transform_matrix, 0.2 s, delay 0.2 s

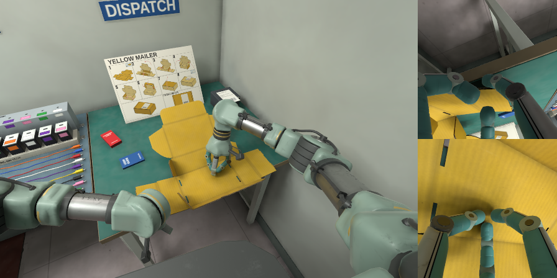R 539 -190 819, -17 19 -97, 6 98 18, 11, tips 0 -12 146, 12 7 147, -12 6 147. L 418 65 820, 40 12 -91, -30 95 -1, 10, tips 0 0 147, 17 -9 108, -17 -9 108. Base. Head -18 44. Camera 101 -25 1431, 69 -22 -69, -31 -95 0
right matrix: -0.984 0.058 -0.169 0.539 0.026 0.982 0.186 -0.190 0.176 0.179 -0.968 0.819; gripper: 0.011; thumb: 0.000 -0.012 0.146; index: 0.012 0.007 0.147; middle: -0.012 0.006 0.147
left matrix: -0.868 -0.298 0.398 0.418 -0.274 0.954 0.118 0.065 -0.415 -0.006 -0.910 0.820; gripper: 0.010; thumb: 0.000 0.000 0.147; index: 0.017 -0.009 0.108; middle: -0.017 -0.009 0.108
base: 0.000 0.000 0.000
head: -0.311 0.764

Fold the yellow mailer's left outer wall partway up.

right matrix: -0.982 0.064 -0.177 0.536 0.030 0.981 0.190 -0.191 0.185 0.182 -0.966 0.807; gripper: 0.021; thumb: 0.000 -0.027 0.152; middle: -0.013 0.006 0.147
left matrix: -0.867 -0.298 0.399 0.427 -0.273 0.955 0.119 0.014 -0.416 -0.005 -0.909 0.910
